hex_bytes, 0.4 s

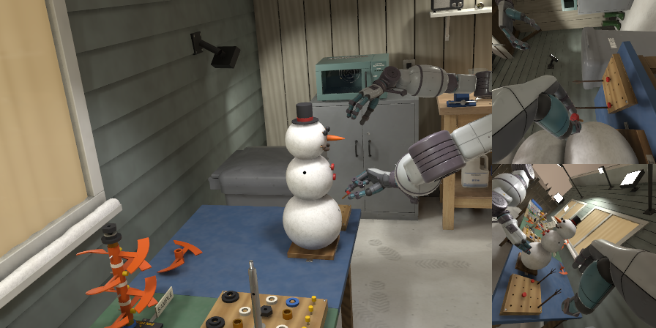R 423 558 2143, -53 83 -17, -55 -50 -67, 78, tips 21 9 153, 30 107 154, 6 107 154. L 322 757 1808, -90 43 3, 10 29 -95, 7, tips 21 -39 153, 23 -78 155, 9 -56 79. Base. Camera 914, -3 32 95, 99 10 0

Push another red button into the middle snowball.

80080080080080080058280080080080080080080080080067B9C77279E74E48ABFFF800800800800800800800800800800800800
